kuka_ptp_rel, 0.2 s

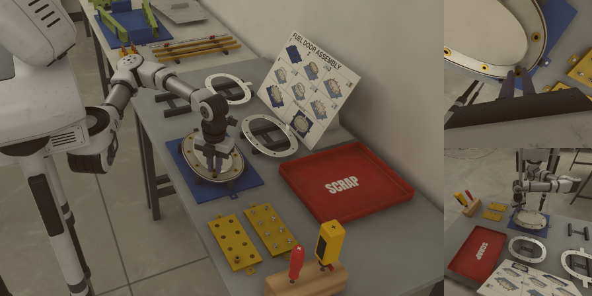R joints -61 98 80 133 77 92 -112, 584 -38 924, 0 0 -100, 63 -77 0, 16. Torso joints 588. Base. Camera 191 -951 1788, 33 71 -62, 91 -41 1

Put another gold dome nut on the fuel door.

PTP_REL {A1 0.00, A2 -0.29, A3 0.76, A4 0.17, A5 0.72, A6 -0.38, A7 -0.04}
GRIP(0.0)
